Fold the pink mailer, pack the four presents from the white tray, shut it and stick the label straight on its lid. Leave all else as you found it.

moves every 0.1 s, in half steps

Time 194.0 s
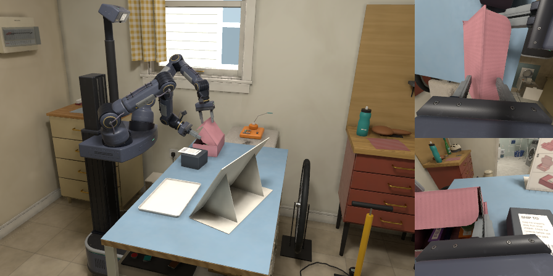C520 R490661711587545479477499403002e443574675 L500648742517598495405517525056e449565806

L505508498
L494496501
L486486502500500500500
R497498497500502500500 L482480504501500502500
L486482502e493496503
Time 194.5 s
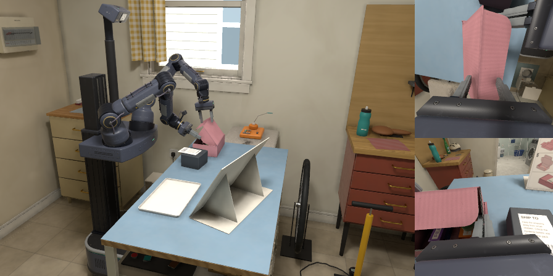C520 R490661710586545478476499403002e443573674 L499647743516599495405516525056e447563806

L493488499
L497496499500500500500
hold
hold
R499498498499502498512
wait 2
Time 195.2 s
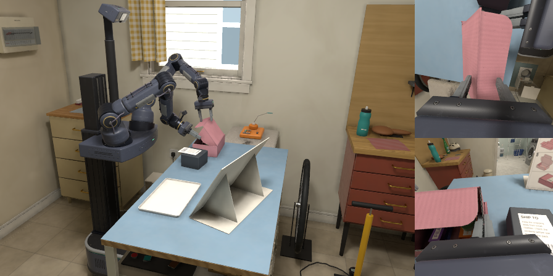C520 R490661710586546478476499403002e443573674 L498646743515599496405516526056e447563806

hold
hold
hold
R489494500
R467484500
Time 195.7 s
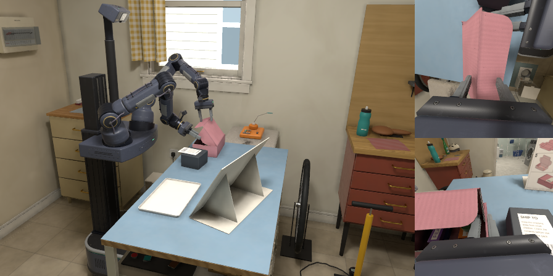C520 R490661710586545477475499403014e443573675 L498646743515599496405516526056e447563806

R447474493
R446476474
R457484454 L493502499500500500496
R464490440 L482514495502500505500
R477478444499496503500 L470526492504500509494
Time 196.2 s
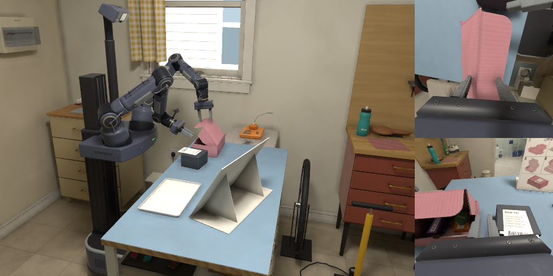C520 R478656703586545478475499403014e440567671 L497647743514599496404514526056e447563806

R508438474497482508500 L466532489502500510500
R537404505496466515500 L469532490501500508500
R561404523496454520500 L481520493
R573422531495446522500
R566454529493444523500
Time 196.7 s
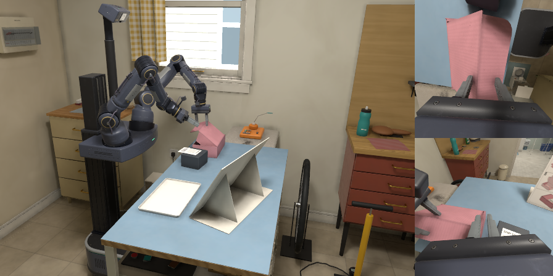C520 R488638703583556502506494400014e423550648 L492652741509600498404509526050e450565805

R554480528495444522500
R547492522495448522500
R542494520497456517500
R540494519498462514500
R535500515497468512500e533536472
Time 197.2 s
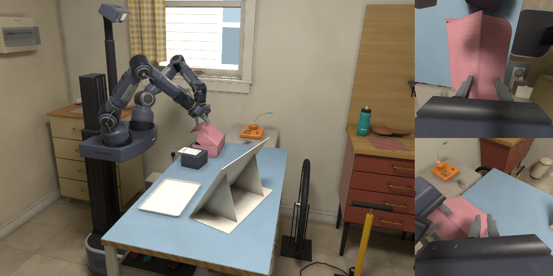C520 R501635709565570530547494412014e420550642 L492653741509600498404509526050e450565805

R533500516496470511500e546558451
R530500513497470512500e552572446
R534502517496460515486e566600446
R545506521494448520500e583630460
R551516521493438523500
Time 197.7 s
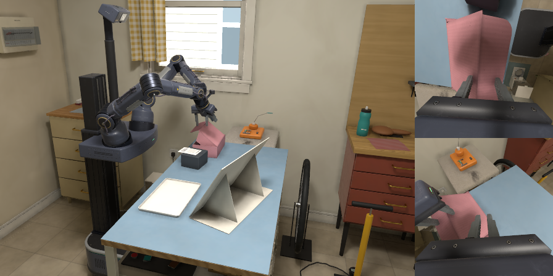C520 R512635713542579545573499432014e435572630 L492653741509600498404509526050e450565805

R554540522495442522500
R556572523495452518500
R551602521495462513500
R540620515496468511500
R526610508497476508500
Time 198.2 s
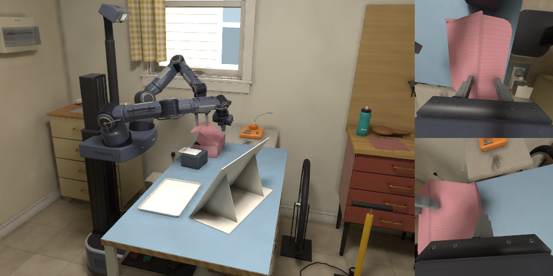C520 R525655718508585552594512467000e453601647 L492653741508600498404509526050e450565805

R518584505497484503500
R512542501498492501500
hold
hold
hold
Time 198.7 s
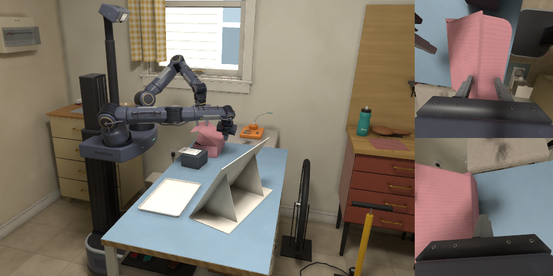C520 R527667719501586552596514474000e455611657 L492653741508600498404509526050e450565805

R491518495 L500498496
R485538491 L500498491
R478546490500498500500 L500500489
R474540492e498520470 L499500487
R473528499e497516473 L499500487
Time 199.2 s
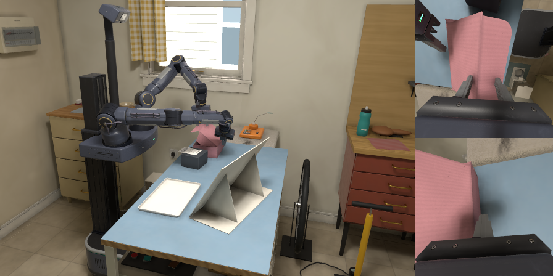C520 R524675718501586551596514475000e455614651 L492653740508600498404509526050e451566804

R475514503 L500500489499498498500
R483504501 L501514493499498492500
R489500500 L505526496496500486500
L509532496495500485500
L515526495497500488500
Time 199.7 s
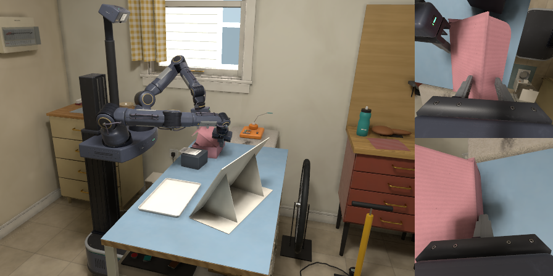C520 R521677718501586551596514475000e454614647 L493656738514599496404515525051e452566804

L521518493
L521514493499500494500
L512518497496500482500e504506505
L500528500492500468500e493496508
L490534502490500463500e490494507
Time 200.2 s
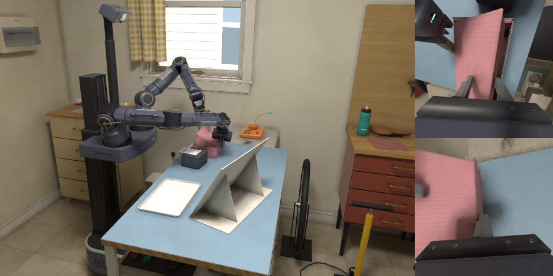C520 R521677718501586551596514475000e454614647 L496661737524597494406525525051e453567804

L487530501491500465500e496502506
L487524501494500472500
L487518501497500484500
L486506502501500506500
L486500502505498526500
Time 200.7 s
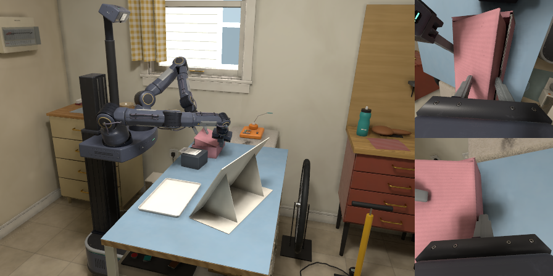C520 R521677718501586551596514475000e454614648 L493668738543590489413544523052e453568805

L487500501509498535500
L489504500511500539500
L492510501509500540500
L492512501509500540500
L494512501508500538500
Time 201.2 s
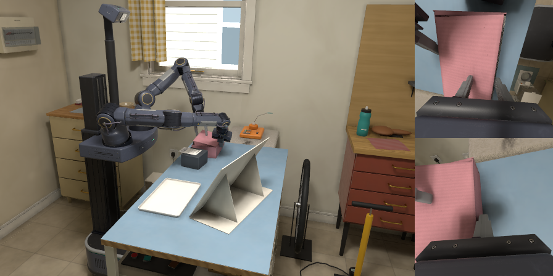C520 R521677718501586551596514475000e454614648 L491669739512599497404513525050e457570802

L495512498509500533500
L495510498506500524500
L495508498505500515500
L496506500
L497508499
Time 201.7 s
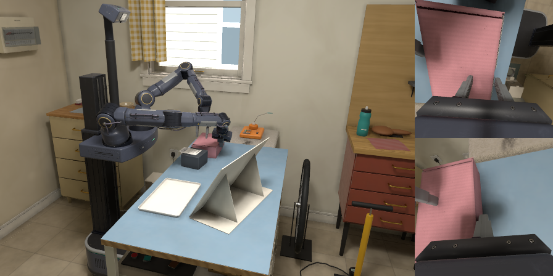C520 R521677718501586551596514475000e454614648 L491671738494600502403493525050e463576799

L497510499
L497508499
hold
L496504500
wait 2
R501456469 L491454509
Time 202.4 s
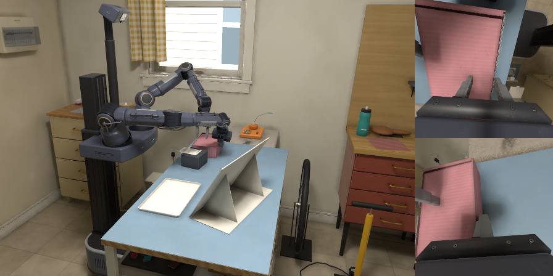C520 R521677718501586551596514475000e454614648 L491672738494600502403494525050e463577799

R498416437498504501500 L486408517498494501500e451450518
R478410413495522502500 L484404518496458495500e435436521
R451440410492542506500 L486438517491418491500e434440514
R432460403490550507500 L488456517491402489500e431440507
R416466397491552509500 L489456520491404489500
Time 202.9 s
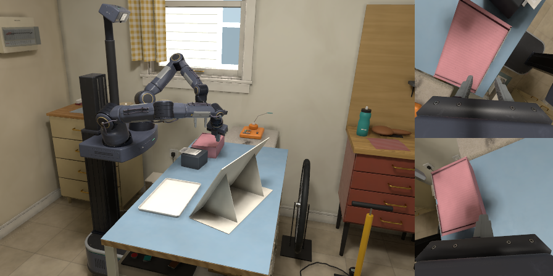C520 R513661698510588546586515452000e444595626 L488654743500600495402499478050e447561803

R412470397491550509500e415414413 L486456522491408489500
R411470395491552509500e407412430 L486454526489408490500
R412472397491550509500e405412451 L485454529489410490500
R410472398491550509500e398410463 L485454529491412491500
R410470398491550509500e395414477 L487462524494428492500
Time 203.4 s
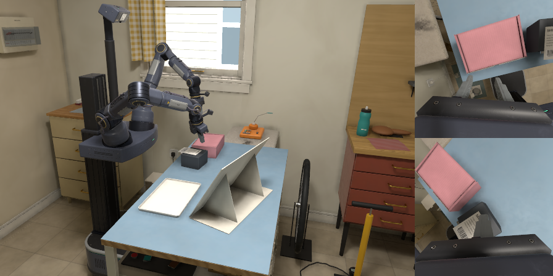C520 R491654673522593531555514418000e419572610 L485643750515599492448501414050e425545798

R409470396488552508500e390418490 L490472518495446494500
R412470397488550508500 L494486511497470497500
R413470399491550509500
R413470399491550509500 L498498501
R409468396489550509500
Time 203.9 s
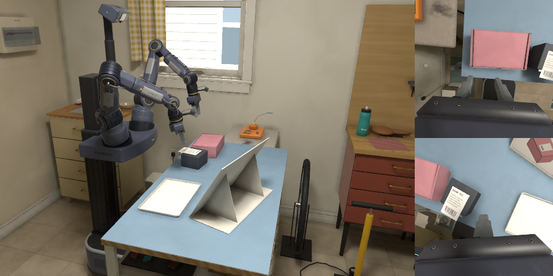C520 R467646646525596511512508401000e390551612 L484639752520598494472500404050e418541794

R408468399489550509500
R411470400490550507500
R426476419492540506500
R444480440494530505500
R470488467
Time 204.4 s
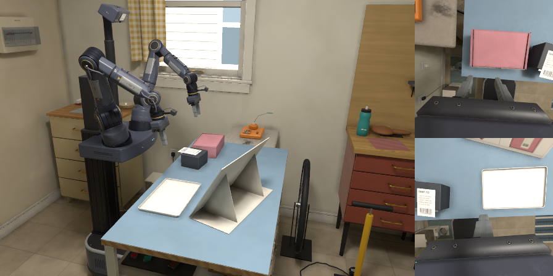C520 R447640624521598495474501404000e369540626 L484639752520598494472500404050e418541794

hold
hold
R500498500500500500500
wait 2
R498500501
L497500503
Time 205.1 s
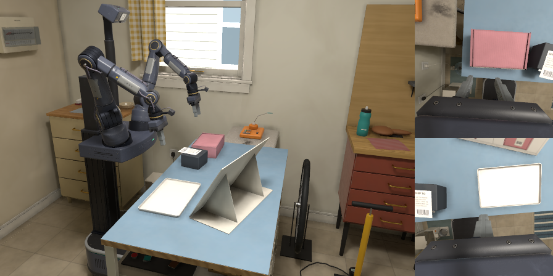C520 R446639622520598494472500404000e368539627 L484639752520598494472500404050e418541794

hold
hold
hold
B500496501
B498485503
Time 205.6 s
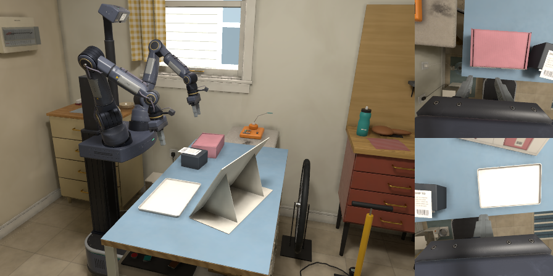C520 R446639622520598494472500404000e368539627 L484640752519598494472500404050e418541794

R497500499 B496470506
B494456509
B493445512
B492442512
B493445512
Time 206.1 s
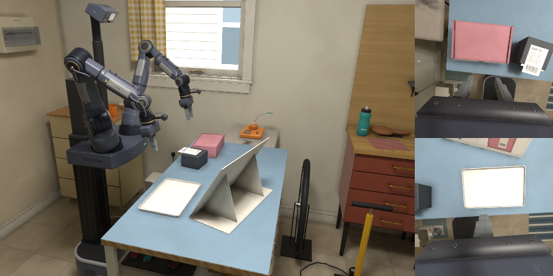C520 R439640601520598495475500403000e362539606 L472639732520598495475500403050e406541774

B494454510
B496466507
B497482504
B497495507
B492504520
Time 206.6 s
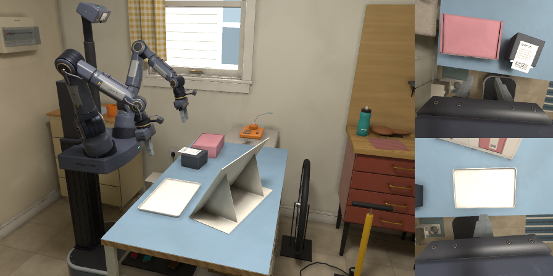C520 R437640593521598496478500402000e359540592 L466639725520598496478500402050e398541762

B485507537
B478509553
B474509563
B472510569
B472510568
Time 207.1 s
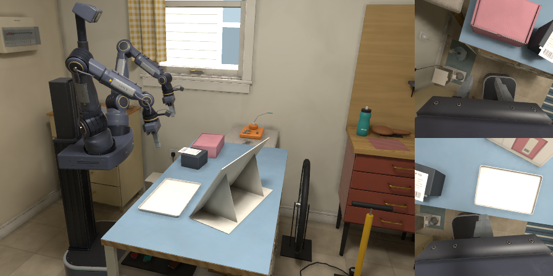C520 R442639618521598500499500400000e365539601 L443639754520598500498500400050e372541774

B475510562
B479508551
B486506535
B493503516
hold
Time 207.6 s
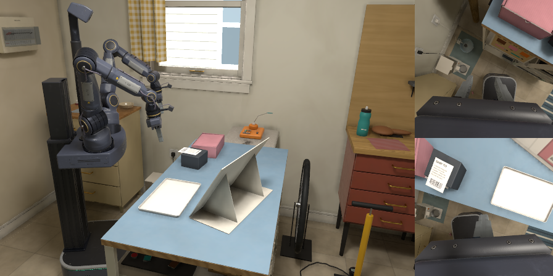C520 R442639635521598502512500401000e369540608 L426639769521598502512500401050e349541781

hold
hold
hold
L515514451480482496500
L535528403459466492500
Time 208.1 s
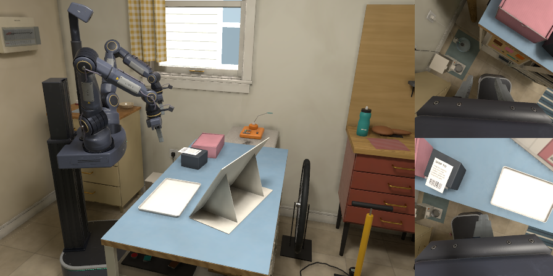C520 R442639635521598503512500401000e369539608 L429641762522597495519491402050e351542783

L545534381450458492500
L545532381448456493480
L545532376448456491500
L545532381448456491500
L540528394454462490500
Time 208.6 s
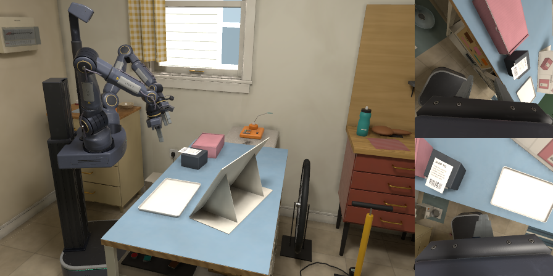C520 R443639635521598502512500401000e369539608 L440650732536586465550450429040e369550790

L537522411459466492500
L534520415462468493500
L532518420464470494500
L531518418464470492500
L535518418464468492500
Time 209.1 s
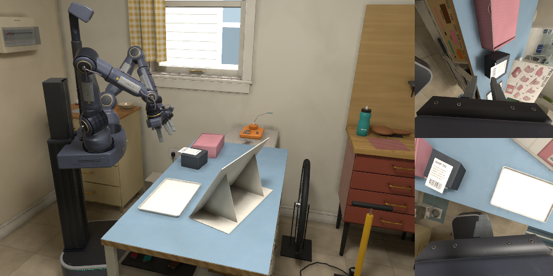C520 R443639634521598502512500401000e369539608 L449656711552570450562430465030e387550775

L541522407456462491500
L545524405456460491500
L536522420464466492500
L525514445473476494500
L512506473485486496500
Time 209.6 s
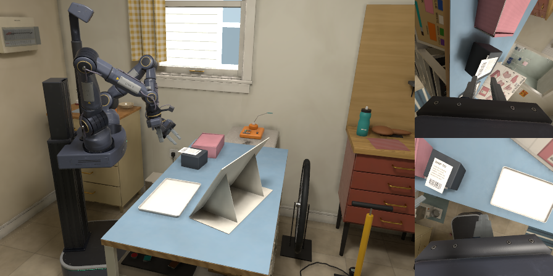C520 R443640634521598503512500401000e369539608 L458661691568551448562422506030e409561757

hold
L498498501499500498500
hold
hold
hold
L502514499505506472500
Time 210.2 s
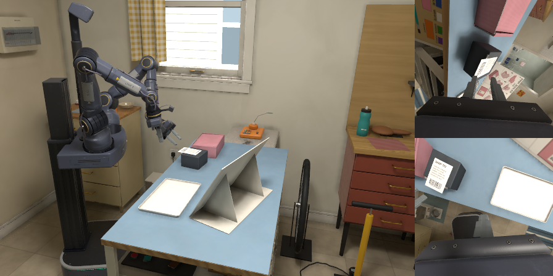C520 R443640634521598503512500401000e369539608 L458661691569550448562422507030e410562756

L505528498508514446500
L505540496511518431500
L506534493510516434500
L513526485507512448500
L525516478506508464500
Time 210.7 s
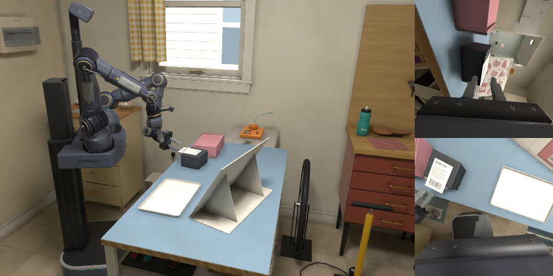C520 R443640634521598503512500401000e369539609 L461669689579517441517402495030e425587750

L529508476503506481500
L524504480501502493470e505512478
L515500489
hold
hold
